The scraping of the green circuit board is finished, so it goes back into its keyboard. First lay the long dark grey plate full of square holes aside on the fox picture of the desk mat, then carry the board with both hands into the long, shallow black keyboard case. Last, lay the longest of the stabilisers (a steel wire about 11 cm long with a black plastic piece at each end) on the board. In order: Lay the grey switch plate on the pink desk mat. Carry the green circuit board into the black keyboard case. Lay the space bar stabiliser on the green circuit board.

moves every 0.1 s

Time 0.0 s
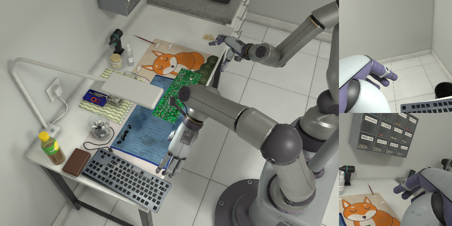C554 R555732496454587519472465590106t516488636i528615637m505616638r482616634 L498729375463592512523497597106t517512636i528385637m505384638r482384634

Li500501500r500501500
R504501512498496496500t500506501i499494501m500494500r501494500 L497504500500501501500t500494501i499506501m500506500r501506500
R509502530496490489500t500511501i499489501m500488500r501488500 L493509501500502503500t500489501i499511501m500512500r501512500
R514502543495484486500t500512501i499488500m500488500r501488500 L486518502500503506500t500488501i499513500m500512500r501512500
R517502546494480487500t500512500i499490500m500488500r501489500 L477528502500505509500t500488500i499511500m500512500r501512500
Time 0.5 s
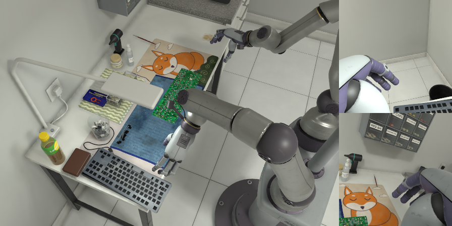C554 R559733509466594507452477585087t517500637i527602638m505604638r483604634 L493735376457589513527498596086t517500637i527398638m505396638r483397634

R519502546495479490500t500511500i499490500m500488500r501489500 L472535504500507510500t500489500i499510500m500512500r501512500
R520504546496478493500t500511500i499489500m500488500r501489500 L470538503501508511500t500489500i499512500m500512500r501512500
R519504540497480496500t500511500i499490500m500488500r501489500 L473533503501508509500t500489500i499511500m500512500r501512500
R514503528498485499500t500510500i499490500m500488500r501488500 L480524502501506506500t500490500i499511500m500512500r501512500
R510501522500488502500t500509500i499489500m500488500r501488500 L485519501502505505500t500491500i499512500m500512500r501512500
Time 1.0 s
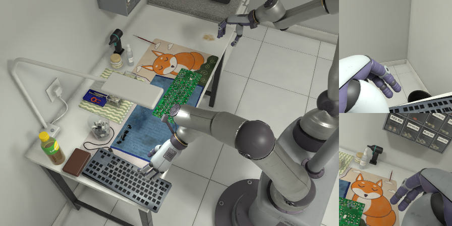C554 R569735528475596490424487563052t517517637i526586638m506584638r485585634 L479752377447582521539502592051t517483637i525416638m505416638r485416634

R509502521500489502500t500509500i499488500m500495500r501490500 L485518501502505505500t500491500i499506500m500505500r500505500
R513504524501488503500t500508500i499493500m500495500 L482521501502506505500t500492500i499506500m500505500r500505500
R519507532502483505500t500501499i500497499 L476529502503508506500t500494499i500506499m500504499
R524509539503478509500t501513497i499490498m500492499 L471535501504510506500t500500499i500503500m500501500r500501500
R527510542505477512500t500502500i500499500m500499500 L470536502504510506500t500497499i500502499m500501499r500501500
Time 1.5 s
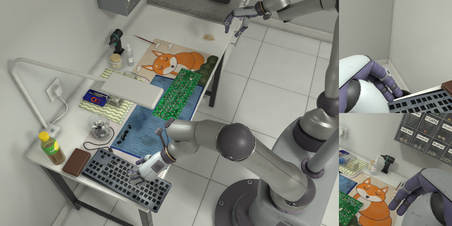C554 R578738545469594485410475535028t517529636i524572637m505575638r486578634 L467766379443575534552501585035t517475636i525425638m505423638r486422634

R527510540506478515500t501510498i500494499m500497499 L474531501504509505500t501484497i499508498m500504499
R525511536507481516500t499496501i500504500m500502500 L482522501503506503500t500499500i500499500m500501500
R525511533508483517500i500503500 L489513500502504502500
R523510530508486517500 L495505500t499508502
R522510528509488517500
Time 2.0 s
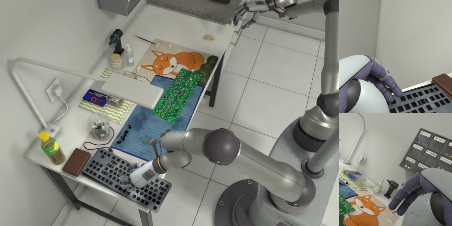C554 R591743563446583485416445500033t516527637i525576637m505576638r486578634 L460775380444571542560500580033t516473637i525424638m506424637r486423634

R521510525510489517500
R517510520509491514500
R508506510505496508500
hold
R499500499
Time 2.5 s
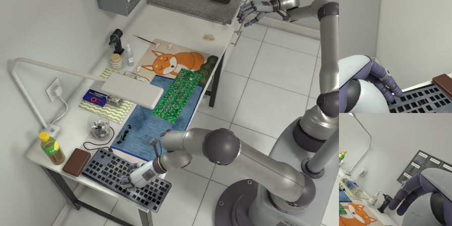C554 R596745570434574488427433486033t516526637i525576637m506576638r486578634 L460775380443571542559500580034t516474637i525424638m505424637r486423634

hold
L499501500
L497506501
L495512503
L493517504
L494519503
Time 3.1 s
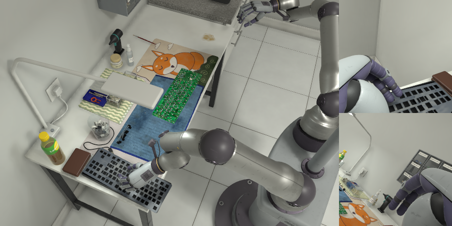C554 R596745570434574488427433486033t516526637i525576637m505576638r486578634 L458780381443571542559500580034t516474637i525424638m506424637r486423634

L496516502
L498512501
L499508500
L500505500
hold
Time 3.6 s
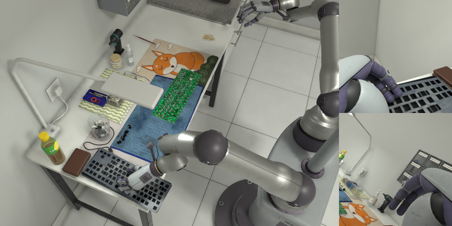C554 R596745570434574488427433486033t516526637i525576637m505576638r486578634 L456785381443571542559500581034t516474637i525424638m505424637r486425633

hold
L501502500r500497501
L503501499
L509500496
L515499492r500497500
L518499490r500498500
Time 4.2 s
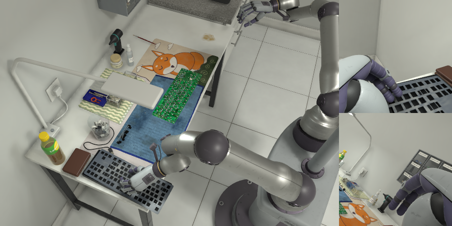C554 R596745570434574488427433486033t516526637i525576637m506576638r486578634 L460785379443571542559500580034t516474637i525424638m505424637r486422634

L519500490
L519500490
L518500491
L513500494r500501500
L507499496
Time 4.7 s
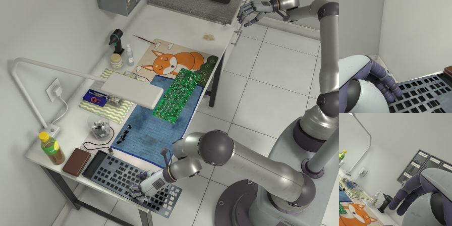C554 R596745570434574488427433486033t516526637i525576637m505576638r486578634 L469785375443571542559500580034t516474637i525424638m505424637r486421634

L504493496501500501500
L502487492502501502500r500501500
L505485478505503504500
L509487464509505505500
L513495456513505504500
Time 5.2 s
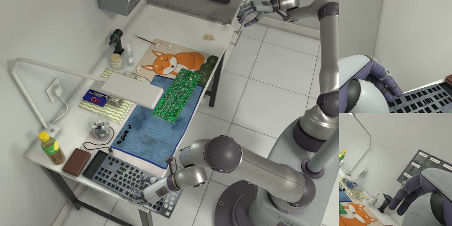C554 R596745570434574488427433486033t516526637i525576637m506576638r486578634 L472779365442564550563497578034t516474637i525424638m505424637r486422634

L515504455516503502500
L515511455519502500500
L513516457520503499500
L513519460521504499500
L514519467520505499500
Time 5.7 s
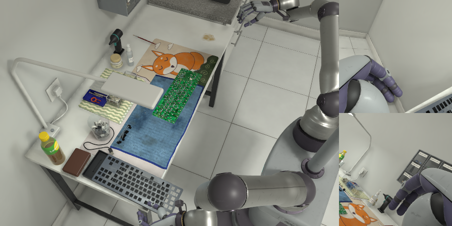C554 R596745570434574488427433486033t516526637i525576637m506576638r486578634 L480784343445543572567472568034t516474637i525424638m506424637r486422634

L516519471521506498500
L518520474522506497500
L522523475524506497500
L526525478526507496500
L530522488526510496500
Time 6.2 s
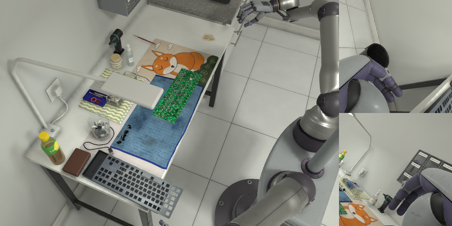C554 R596745570434574488427433486033t516526637i525576637m506576638r486578634 L491794330456510589571443542034t516474637i525424638m505424637r486423634

L532516501525514497500
L532506516523518498500
L531498525520520500500
L526494524515517501500
L518494518510513501500
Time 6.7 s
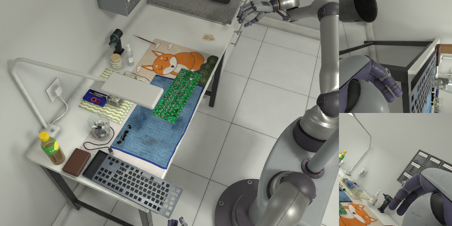C554 R596745570434574488427433486033t516526637i525576637m505576638r486578634 L509795337483474595574433494034t516474637i525424638m506424637r486423634

L509497510505508501500
L502499503
hold
L500500501
L499500501
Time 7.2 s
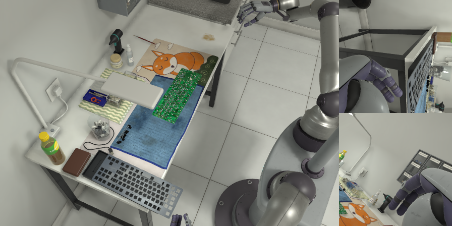C554 R596745570434574488427433486033t516526637i525576637m506576638r486578634 L512794340490470595574434486034t516474637i525424638m506424637r486423634

L497500504500499500500
L495500507500498500500
L492500511500498500500
L488500514500498500500
L486500515500498500500
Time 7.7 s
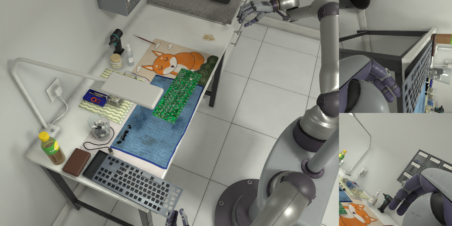C554 R596745570434574488427433486033t516526637i525576637m506576638r486578634 L507794345487469594574434489034t516474637i525424638m506424637r486423634

L487500513
L490500510
L492500507
hold
hold
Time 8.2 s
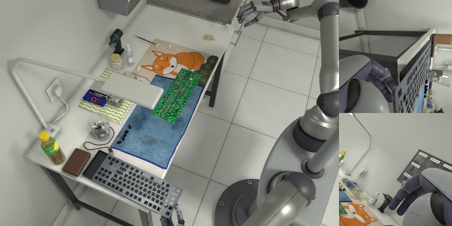C554 R596745570434574488427433486033t516526637i525576637m505576638r486578634 L503794349487470594574434489034t516474637i525424638m505424637r486423634

L500500500
Lt500494500i500505500m500504500r500506500
hold
Lt500494500i500505500m500504500r501506500
Lt500495500i500505500m500504500r501506500
Lt500495500i500505500m500504500r501506500
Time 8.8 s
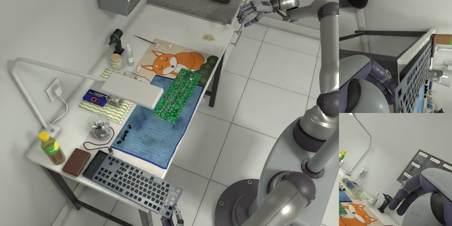C554 R596745570434574488427433486033t516526637i525576637m506576638r486578634 L503793349487470594574434489021t516467637i524430638m506429637r487430634

Lt500495500i500505500m500504500r501506500
Lt500500499i500505500m500504500r501506500
Li500500499m500504500r501506500
Li500499500m500504501r501506500
Li500499500m500504500r500505500
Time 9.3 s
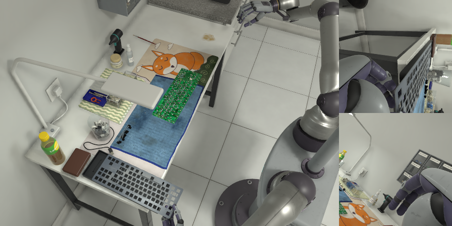C554 R596745570434574488427433486033t516526637i525576637m506576638r486578634 L503793349487470594574434489015t517466636i524433638m505435638r487440634

Lt500501500m500505500
Lm500505500
Lm500505500
Lt500499500i500502500m500500499r500499500
Lt501484496i499511497m500503498
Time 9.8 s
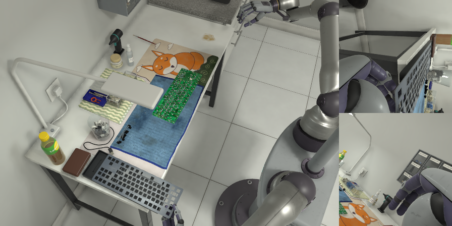C554 R596745570434574488427433486033t516526637i525576637m505576638r486578634 L503793349487470594574434489013t517466636i524433638m505442638r488443634

Lt503469488i498519492m500507495
Lt504462481i498524489m500511494
Lt501467483m500508496
Lt497473487i498524489r500501500
Lt496481491i498524489m500503499
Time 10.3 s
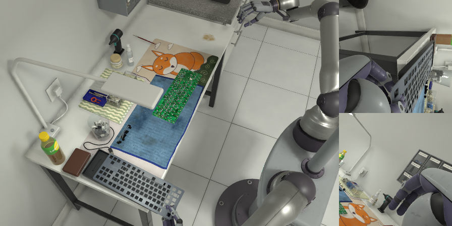C554 R596745570434574488427433486033t516526637i525576637m506576638r486578634 L503793349486470594574433489000t523451632i524437637m506450633r488443634

L499500500t496480490i498525488m500504498
L499499501t496478489i498526488
L499498501m500504498
L499498501t495477488
L498498501
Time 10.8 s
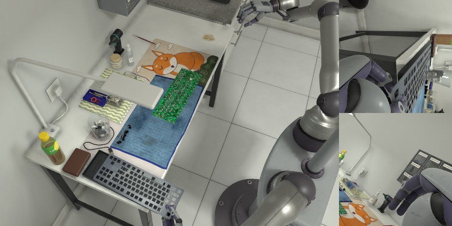C554 R596745570434574488427433486033t516526637i525576637m505576638r486578634 L502793350486470595573433490000t522451633i523437638m506451633r488443634

L498497501
Lt494478489i498525487
hold
hold
Lt493478489i498524488m500505497
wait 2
L500496500t492479489
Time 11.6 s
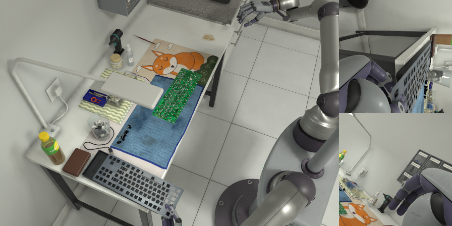C554 R596745570434574488427433486033t516526637i525576637m505576638r486578634 L502792350486470595573433490000t522452633i523437637m505451632r488443634

L500492500
L500485500t491479489i498523489
L500479500
L500476500
L500475500t490479490m500505496
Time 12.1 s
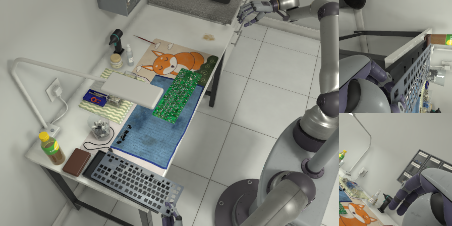C554 R596745570434574488427433486033t516526637i525576637m505576638r486578634 L502784350486471595573433490000t521452633i523437638m505451632r488443634

L500475500
L500477500
L500483501t490479489i498524488m500506496
L500489501
L500495500
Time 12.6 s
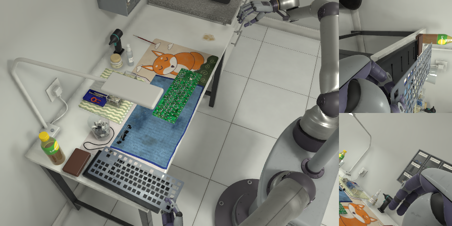C554 R596745570434574488427433486033t516526637i525576637m505576638r486578634 L502774350486471595573433490000t521452633i523437637m506451632r488443634

hold
L499499500502500502500t489479489i498522489
hold
L500500500501500502500
hold
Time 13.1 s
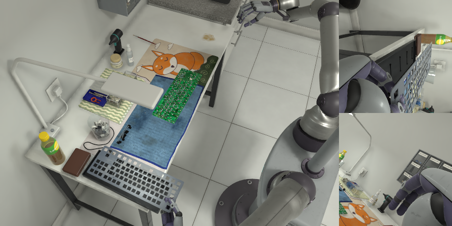C554 R596745570434574488427433486033t516526637i525576637m506576638r486578634 L502773350486470594574433489000t521452633i523437637m505451632r488443634

hold
L502499506501502501500
L503498513501504501500
L506497523501508502500m500507495
L509497533501512502500
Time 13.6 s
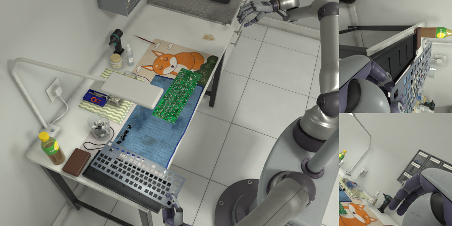C554 R596745570434574488427433486033t516526637i525576637m506576638r486578634 L504773355493470595573433485000t520452633i523437637m506451632r488443634

L511496544501515501500
L514496553501517501500
L516496556501518502500
L517496558500518502500
L517496558500516501500
